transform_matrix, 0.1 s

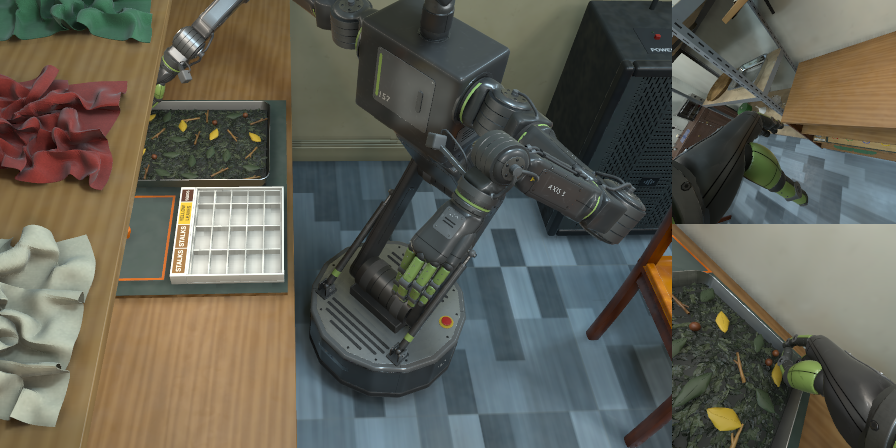R 399 -585 62, 6 -4 -100, 86 -51 7, 0, tips 32 78 95, 29 110 121, 6 40 64, -9 38 58, -22 38 54. L 463 374 385, 0 0 -100, -100 0 0, 96, tips 15 12 123, 21 -106 124, 4 -106 125, -13 -107 122, -28 -104 102. Base. Camera 1019 697 1231, -47 -44 -77, -72 69 5
right matrix: 0.510 0.858 0.062 0.399 0.860 -0.508 -0.040 -0.585 -0.003 0.074 -0.997 0.062; gripper: 0.000; thumb: 0.032 0.078 0.095; index: 0.029 0.110 0.121; middle: 0.006 0.040 0.064; ring: -0.009 0.038 0.058; little: -0.022 0.038 0.054
left matrix: 0.001 -1.000 -0.003 0.463 -1.000 -0.001 0.001 0.374 -0.001 0.003 -1.000 0.385; gripper: 0.096; thumb: 0.015 0.012 0.123; index: 0.021 -0.106 0.124; middle: 0.004 -0.106 0.125; ring: -0.013 -0.107 0.122; little: -0.028 -0.104 0.102
base: 0.000 0.000 0.000

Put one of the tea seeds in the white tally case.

right matrix: 0.510 0.858 0.061 0.401 0.860 -0.508 -0.039 -0.580 -0.003 0.073 -0.997 0.056; middle: 0.005 0.040 0.064; little: -0.021 0.038 0.054
left matrix: 0.001 -1.000 -0.002 0.462 -1.000 -0.001 0.001 0.374 -0.001 0.002 -1.000 0.385
